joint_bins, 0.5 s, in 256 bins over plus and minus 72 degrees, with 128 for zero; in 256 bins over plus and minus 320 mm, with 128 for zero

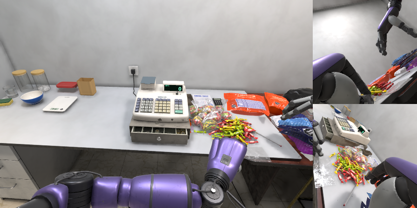R joints 53 62 -27 74 99 -74 -47, 831 -678 162, 12 13 -98, 70 70 18, 168, tips 26 -19 216, 37 182 218, 7 183 219, -22 184 213, -49 181 180. L joints 58 -2 -91 85 -42 -58 94, 762 -347 46, 70 -41 -59, -50 30 -81, 0, tips 26 -67 218, 29 -92 220, 11 -78 110, -17 -73 99, -38 -73 89. Torso joints 363. Camera 158 6 681, 85 6 -52, 7 -100 0

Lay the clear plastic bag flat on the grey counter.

128 128 128 128 128 128 128 255 128 128 128 128 128 128 128 128 128 128 128 128 128 128 128 148 128 137 139 178 125 100 0 128 128 128 128 128 128 128 128 128 128 128 128 128 128 128 128
